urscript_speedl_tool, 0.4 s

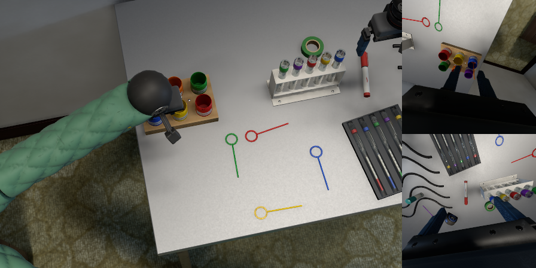R 415 1176 669, 0 100 0, -98 0 -20, 110. L -112 1200 512, 2 98 22, -97 7 -25, 40. Camera 1417, -1 93 36, 100 2 0

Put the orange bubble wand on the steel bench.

speedl(in_tool([0.000, 0.000, 0.000, 0.00, 0.00, 0.00]), a=5) # right
rq_move(0) # right
speedl(in_tool([-0.042, 0.066, 0.091, 0.15, -0.61, -0.10]), a=5) # left
rq_move(162) # left
